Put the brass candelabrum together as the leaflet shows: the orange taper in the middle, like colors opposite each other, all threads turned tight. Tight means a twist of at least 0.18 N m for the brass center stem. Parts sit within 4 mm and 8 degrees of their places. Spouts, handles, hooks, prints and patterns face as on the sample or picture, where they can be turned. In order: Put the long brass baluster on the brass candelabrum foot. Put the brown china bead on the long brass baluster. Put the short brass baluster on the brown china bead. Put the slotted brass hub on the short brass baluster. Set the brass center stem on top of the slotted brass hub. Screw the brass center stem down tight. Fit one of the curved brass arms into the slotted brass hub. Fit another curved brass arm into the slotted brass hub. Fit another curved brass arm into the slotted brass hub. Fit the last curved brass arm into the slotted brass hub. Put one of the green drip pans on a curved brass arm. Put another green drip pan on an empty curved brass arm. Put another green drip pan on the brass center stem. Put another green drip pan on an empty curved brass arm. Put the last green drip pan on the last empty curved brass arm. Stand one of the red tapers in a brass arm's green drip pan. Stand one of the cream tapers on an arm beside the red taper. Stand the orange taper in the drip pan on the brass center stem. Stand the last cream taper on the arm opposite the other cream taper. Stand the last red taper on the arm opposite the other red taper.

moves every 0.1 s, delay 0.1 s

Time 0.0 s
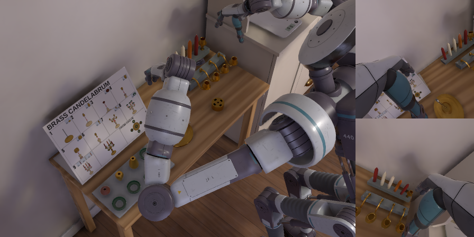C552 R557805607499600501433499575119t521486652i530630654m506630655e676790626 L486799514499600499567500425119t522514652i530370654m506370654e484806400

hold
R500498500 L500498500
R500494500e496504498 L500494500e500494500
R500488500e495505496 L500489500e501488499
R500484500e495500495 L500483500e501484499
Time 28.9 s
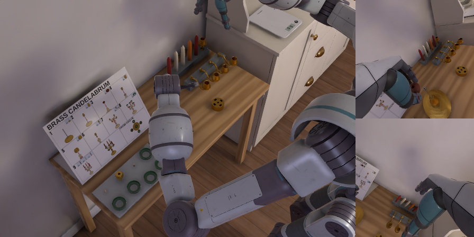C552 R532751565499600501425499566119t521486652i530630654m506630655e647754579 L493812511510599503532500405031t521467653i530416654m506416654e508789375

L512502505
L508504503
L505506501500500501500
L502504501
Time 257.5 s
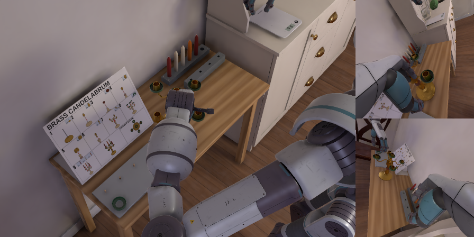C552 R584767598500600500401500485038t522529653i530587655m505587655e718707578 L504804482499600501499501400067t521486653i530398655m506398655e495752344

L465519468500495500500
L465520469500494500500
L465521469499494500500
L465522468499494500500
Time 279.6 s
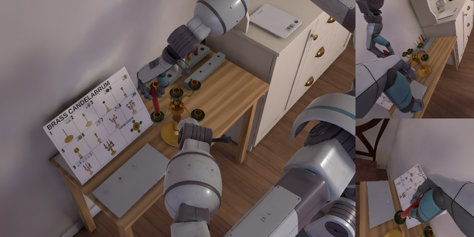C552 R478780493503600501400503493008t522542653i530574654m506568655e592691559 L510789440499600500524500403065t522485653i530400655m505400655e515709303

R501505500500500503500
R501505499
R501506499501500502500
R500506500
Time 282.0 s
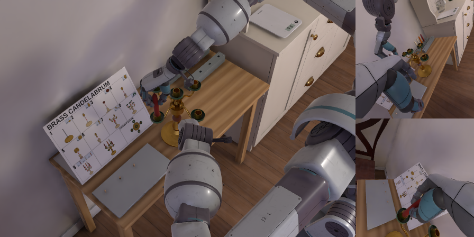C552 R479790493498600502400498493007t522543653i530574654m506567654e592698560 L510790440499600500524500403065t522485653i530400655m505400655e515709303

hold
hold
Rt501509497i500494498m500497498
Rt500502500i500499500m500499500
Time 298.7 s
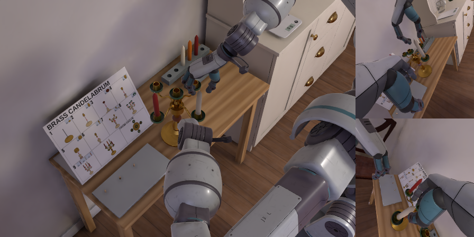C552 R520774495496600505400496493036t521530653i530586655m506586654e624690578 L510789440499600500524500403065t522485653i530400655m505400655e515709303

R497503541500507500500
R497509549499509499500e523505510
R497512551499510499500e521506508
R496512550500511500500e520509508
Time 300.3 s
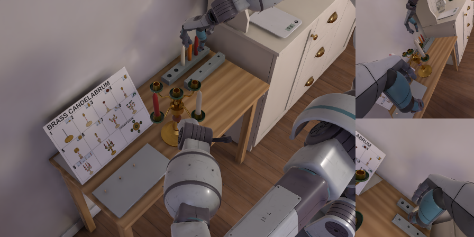C552 R515795576500600502418499557036t521530653i530586655m506586654e644704586 L510789440499600500524500403065t522485653i530400655m505400655e515709303

R497521547500513500500e493514499
R496520548501512501500e491513498
R496523547501512501500e489515497
R496523546501511501500e487515497
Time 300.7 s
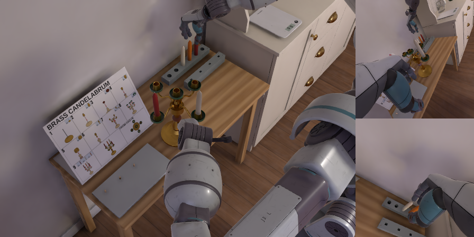C552 R514804598501600500430500572036t521530653i530586655m506586654e641710585 L510789440499600500524500403065t522485653i530400655m505400655e515709303

R496524545500510500500
R497527542500509500500
R496524536501507501500
R498522523501504501500
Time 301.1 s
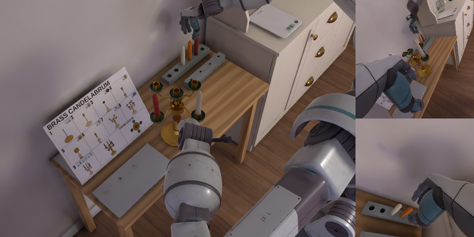C552 R513815617501600499442501582036t521530653i530586655m506586654e635718584 L510789440499600500524500403065t522485653i530400655m505400655e515709303

R499518509
R500509502
hold
hold
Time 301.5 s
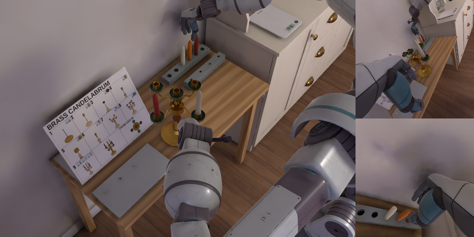C552 R513823624500600500445500584036t521530653i530586655m506586654e632723582 L510789440499600500524500403065t522485653i530400655m505400655e515709303

hold
R500510499e495501498
R499518499
R499526499
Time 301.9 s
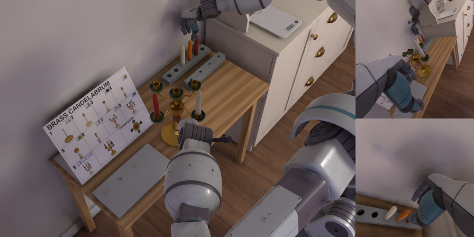C552 R513824624500600500445500584036t521530653i530586655m506586654e632723582 L510789440499600500524500403065t522485653i530400655m505400655e515709303

R500531499
R500532499
R500529500e491515494
R500522499e492511495
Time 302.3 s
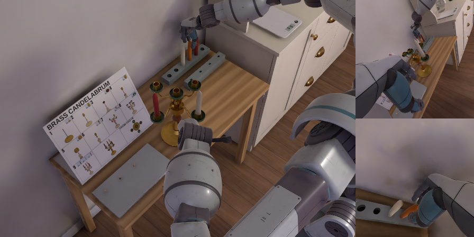C552 R512836623500600500445500584036t521530653i530586655m506586654e629731580 L510789440499600500524500403065t522485653i530400655m505400655e515709303

R500514499e496508497
R501507500e498504499
Re499502500
hold
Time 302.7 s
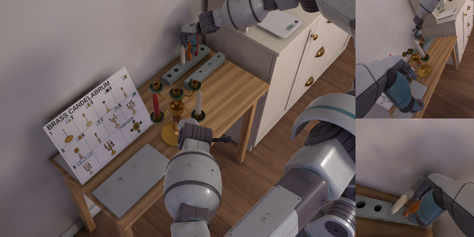C552 R512843623500600500445500584036t521530653i530586655m506586654e626734578 L510789440499600500524500403065t522485653i530400655m505400655e515709303

R500500500
Rt500502500i500498500m500499500
Rt500506500i500495500m500495500
Ri500495500
Rt500505500i500495500m500495500
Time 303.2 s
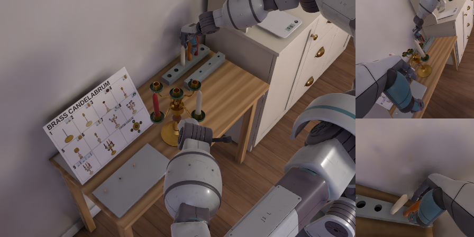C552 R512844623500600500445500584032t522532653i530584655m506584654e626734578 L510789440499600500524500403065t522485653i530400655m505400655e515709303

Rt500504500i500495500m500495500
Rt500504500i500495500m500495500
Rt500504500i500495500m500495500
Rt500504500i500494500m500495500
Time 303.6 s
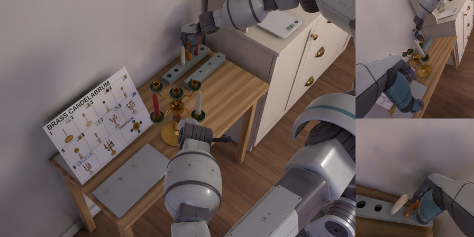C552 R512843623500600500445500584019t522538653i530578655m506578654e626734578 L510789440499600500524500403065t522485653i530400655m505400655e515709303

Rt500504500i500494500m500495500
Rt500504500i500494500m500495500
Rt500499500i500500499m500495500
Rt500504499i500496499m500499500
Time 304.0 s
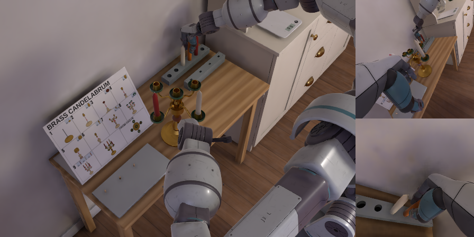C552 R512843623500600500445500584011t522541654i530572655m506572655e626734578 L510789440499600500524500403065t522485653i530400655m505400655e515709303

Rt501510497i500493498m500499499
Rt501514496i500491498m500498498
hold
Ri499492497m500496498
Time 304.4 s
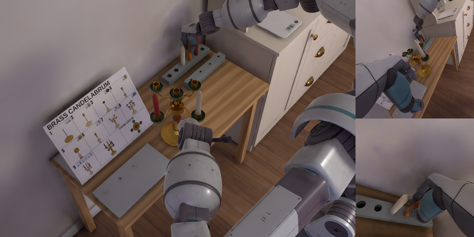C552 R512843623500600500445500584009t521542653i530571655m506571655e626734578 L510789440499600500524500403065t522485653i530400655m505400655e515709303

hold
Rt502512497
hold
R500499500t502513496i500491497
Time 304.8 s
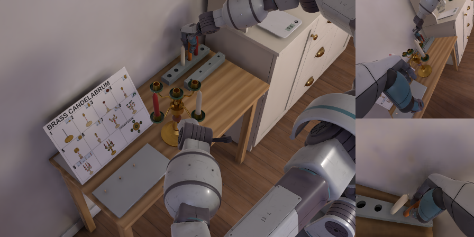C552 R512844623500600500445500584009t521542653i530571655m506571654e626734578 L510789440499600500524500403065t522485653i530400655m505400655e515709303

R500493500
R500486500t502514496
R500482501m500495498
R500481500500500499500
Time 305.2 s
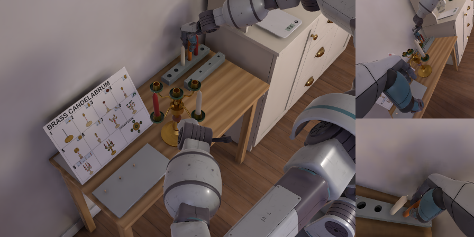C552 R512841623500600500445500584008t521542653i531571655m506571654e627733579 L510789440499600500524500403065t522485653i530400655m505400655e515709303

R499478498
R499475495e505483505
R498469485e507478506
R496463474e508477505
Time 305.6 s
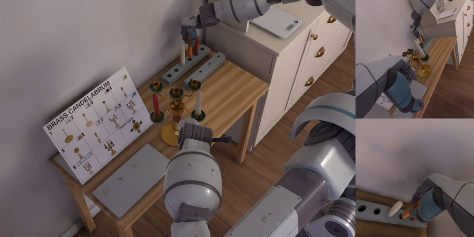C552 R512831622500600501445500584008t521543653i531571655m505571654e630727581 L510789440499600500524500403065t522485653i530400655m505400655e515709303

R495460465t502515496i499489496m501495498e506477504
R494462461e503478502
R494467458e500480501
R493468457e498481500
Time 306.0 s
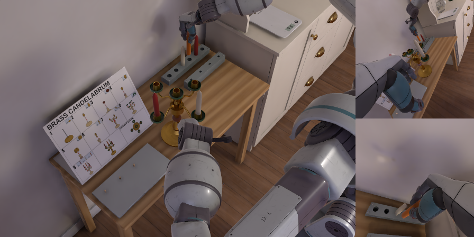C552 R510815608500600501445499584008t521543653i531570655m506571654e633717583 L510789440499600500524500403065t522485653i530400655m505400655e515709303

R494471455e495483499
R494472454e493484498 L500500500
R493472453e490484496
R493473453500499499500e488485495
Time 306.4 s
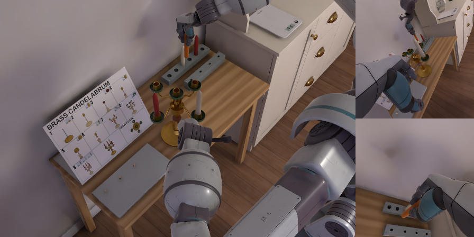C552 R508802589500600501445499584008t521543653i531570655m506571654e631710583 L510789440499600500524500403065t522485653i530400655m505400655e515709303

R492474452e486486494
R493476451e483487493
R493476452e482486492
R493477452500500500500e480486490
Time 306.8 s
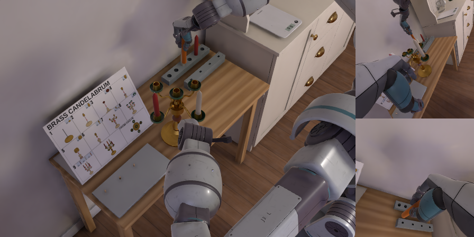C552 R504790568500600501445499583008t521543653i531570655m506571654e625703580 L510790440499600500524500403065t522485653i530400655m505400655e515709303

R492477451e478487489
R493477451e477487488
R493479451e476488486
R492477451e475487484
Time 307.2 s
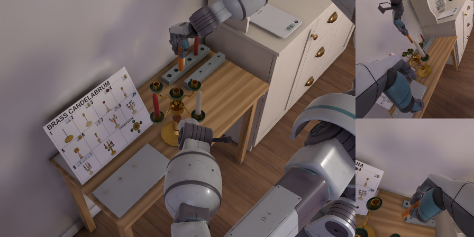C552 R501780547499600501445498583008t521543653i531570655m506571654e616698576 L510790440499600500524500403065t522485653i530400655m505400655e515709303

R493478451e474487483
R494481452e473488482
R494481457t503515495e476489483
R494484464e480491484
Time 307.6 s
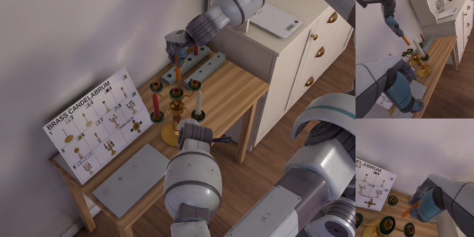C552 R498771525499600501445499583008t521543653i531570655m506571654e605692569 L510790440500600500524500403065t522485653i530400655m505400655e515709303

R497495478
R499502490
R500505498
hold
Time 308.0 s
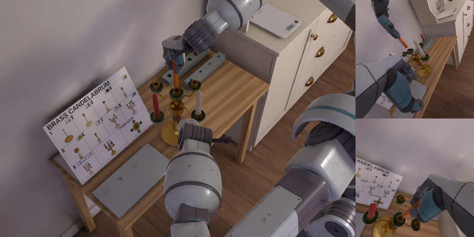C552 R496768515500600501445499583008t522543653i531571655m506571654e599690564 L510790439499600500524500403065t522485653i530400655m505400655e515709303

hold
hold
hold
R501502499
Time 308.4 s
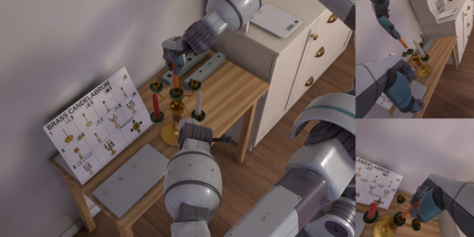C552 R496768515500600501445499583008t522543653i531571655m506571654e599691564 L510789440499600500523500403065t522485653i530400655m505400655e515709303

R502504499
R502505499501500501500
R501504498
R501504497
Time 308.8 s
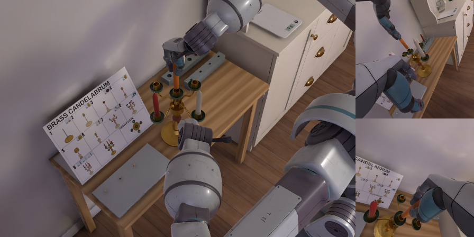C552 R497769514499600501445499583008t522543653i531571655m506571654e599691564 L510790440499600500524500403065t522485653i530400655m505400655e515709303

R502505498
R501505499500500501500
R501505500
R500505500
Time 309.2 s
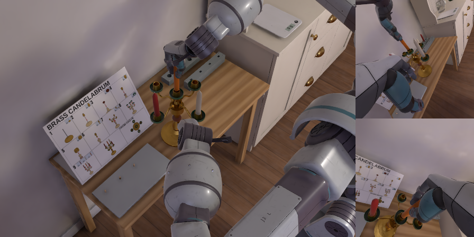C552 R497771513498600502445497583008t522543653i531571655m506571654e598693564 L510789439499600500524500403065t522485653i530400655m505400655e515709303

R500505500
R500505500
R500506500
R500507500
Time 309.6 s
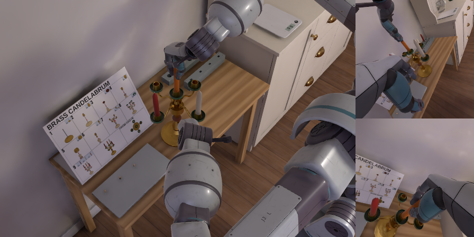C552 R497773513498600502445497583008t522543653i531571655m506571654e598694564 L510789440499600500524500403065t522485653i530400655m505400655e515709303

R500508500
R500509500e498501499
R500509500
R500509500
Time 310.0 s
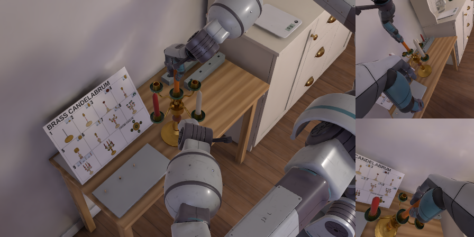C552 R497775513497600502445497583008t522543653i531570655m506571654e598695564 L510790439499600500524500403065t522485653i530400655m505400655e515709303

R500509500
R500509500
R500509500
R500509500
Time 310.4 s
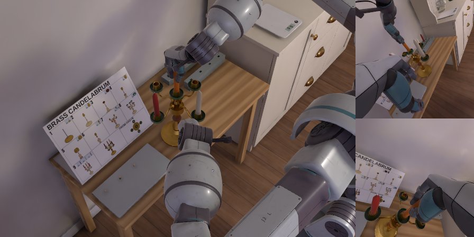C552 R497777513498600502445497583008t522543653i531570655m506571654e597696564 L510790439499600500524500403065t522485653i530400655m505400655e515709303

R500509500
R500509500
R500510500
R500500501
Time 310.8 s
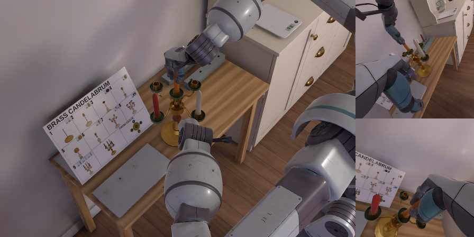C552 R497779513497600502445497583007t522543653i531570655m506571654e597697564 L510789439499600500524500403065t522485653i530400655m505400655e515709303

Rt501515495
hold
hold
hold
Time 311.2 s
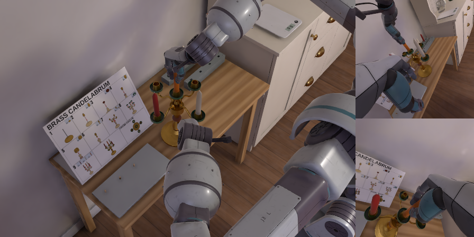C552 R497779514498600502445497583007t522543653i531570655m506571654e598697564 L510790440499600500524500403065t522485653i530400655m505400655e515709303

hold
Rt501508498i499494498m500497499
Rt500501500i500499500m500499500
Rt500499500i500501500m500501500
hold
Rt500499500i500501500m500501500
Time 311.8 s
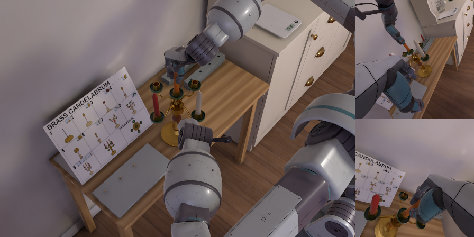C552 R497778513498600502445497583011t522541653i531572655m506572654e598697564 L510789440499600500524500403065t522485653i530400655m505400655e515709303

Ri500501500m500501500
Rt500496500i500505500m500505500
Rt500491500i499512500m500510500
Rt500491500i499511500m500511500
Rt500495500i499506500m500506500
Rt500499500
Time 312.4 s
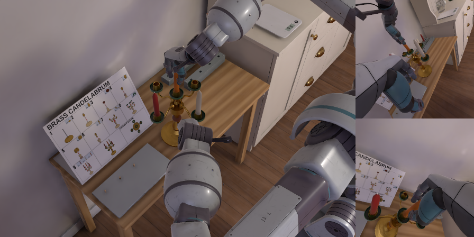C552 R497779513498600502445497583028t521534653i530582655m506582654e598697564 L510789440499600500524500403065t522485653i530400655m505400655e515709303

Rt500501500m500499500
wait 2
R500490499t500497500i500503500m500503500
R501478499
R501464499e505478499
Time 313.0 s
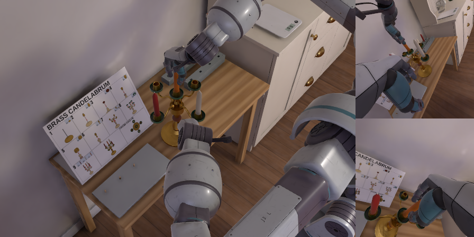C552 R497777513498600502445497583031t521532653i530584655m506583654e598696564 L510790440499600500524500403065t522485653i530400655m505400655e515709303

R502458501e506474499
R501461506
R502476514
R502490530
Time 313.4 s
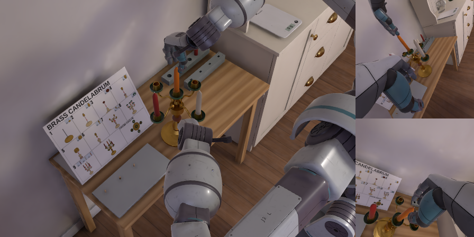C552 R498761514498600502445497583036t521530653i530586655m506586654e601687565 L510789439499600500524500403065t522485653i530400655m505400655e515709303

R502503544e524502516
R503514550e525508517
R503518549e524512516
R503523548500500500500e522515515
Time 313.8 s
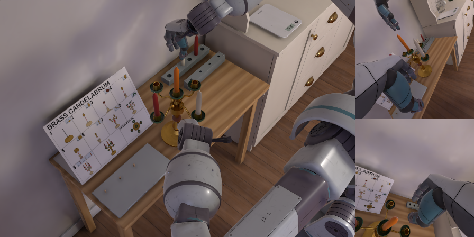C552 R499760531498600502445497583036t521530653i530586655m506586654e610688571 L510789440499600500523500403065t522485653i530400655m505400655e515709303

R503525547e521516514
R503527545500500500500e519516512
R503527545e517516510
R502528545500500500500e515517509
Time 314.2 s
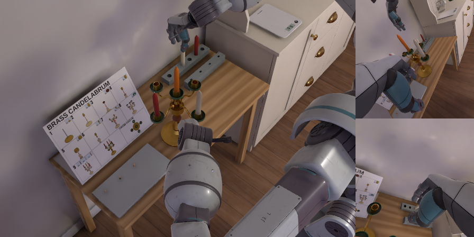C552 R501771551499600501444498583036t521530653i530586655m506586655e619694577 L510789439499600500524500403065t522485653i530400655m505400655e515709303

R502530545e514517508
R503531544500500500500e513517507
R502529543e511517505
R502531543e509518504
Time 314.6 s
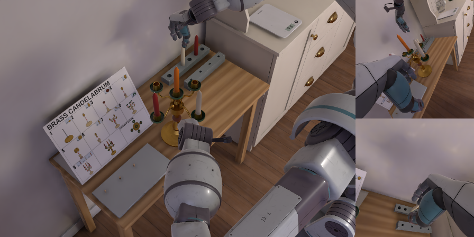C552 R502784571500600501444499583036t521530653i530586655m506586655e625702580 L510789440499600500524500403065t522485653i530400655m505400655e515709303

R502532543e507518504
R503533542500500500500e505519503
R502533541e503519502
R501531541e501518500
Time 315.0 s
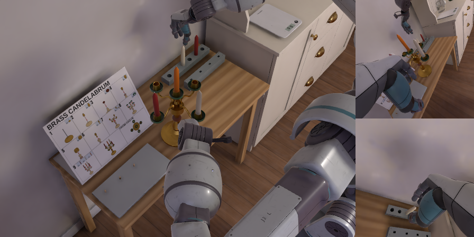C552 R503798590501600500444500583036t521530653i530586655m506586655e628710581 L510790439499600500524500403065t522485653i530400655m505400655e515709303

R502535540e499520499
R502534538500501501500e497520498
R502535532e495521497
R501529520
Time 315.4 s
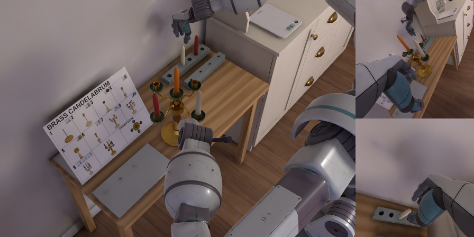C552 R504812608501600500445500583036t521530653i530586655m506586655e627718581 L510789440499600500524500403065t522485653i530400655m505400655e515709303

R500521509
R499511502
hold
R500500499500500500500
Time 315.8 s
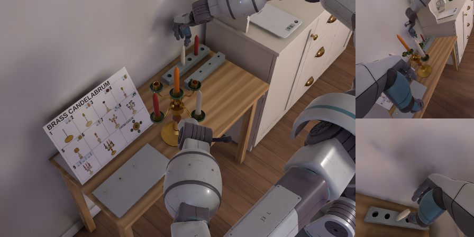C552 R505822614500600500445500583036t521530653i530586655m506586655e626724580 L510789440499600500524500403065t522485653i530400655m505400655e515709303

hold
hold
R500509500
R500518500
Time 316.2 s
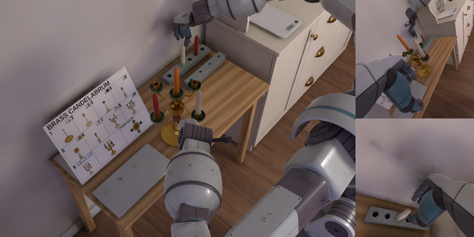C552 R504822614500600500445500583036t521530653i530586655m506586655e626724580 L510789440499600500524500403065t522485653i530400655m505400655e515709303

R500527500e493513495
R499530501e492515494
R499531501e492518494
R500532500e493518494
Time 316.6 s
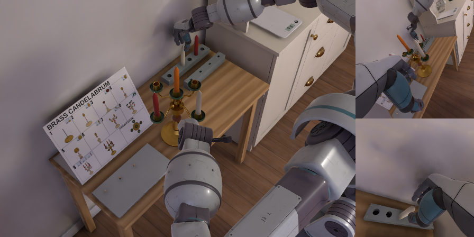C552 R504832614500600500445500583036t521530653i530586655m506586655e623729578 L510789440499600500524500403065t522485653i530400655m505400655e515709303

R500522501
R500513500
R500507500
hold
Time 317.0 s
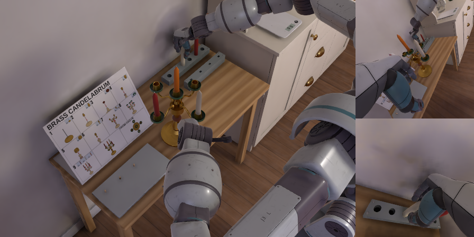C552 R504843614500600500445500583036t521530653i530586655m506586655e621735576 L510789440499600500524500403065t522485653i530400655m505400655e515709303

hold
hold
Rt500503500i500497500m500498500
Rt500506500i500494500m500495500
Ri500494500m500495500
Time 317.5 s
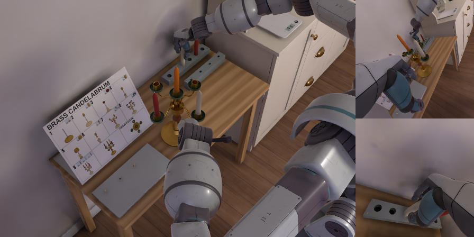C552 R504843614500600500445500583035t521530653i530586655m506586654e620736576 L510789440499600500524500403065t522485653i530400655m505400655e515709303

Rt500505500i500493500m500495500
Rt500504500i500493500m500495500
Rt500504500i500493500m500495500
Rt500504500i500493500m500495500
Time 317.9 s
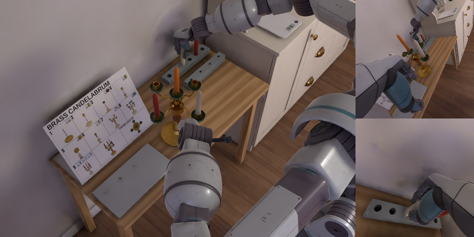C552 R504843614500600500445500583021t522537653i530577655m506579655e620736576 L510789440499600500524500403065t522485653i530400655m505400655e515709303

Rt500504500i500493500m500495500
Rt499500500i500498499m500495500
Rm500495500
Rm500495500
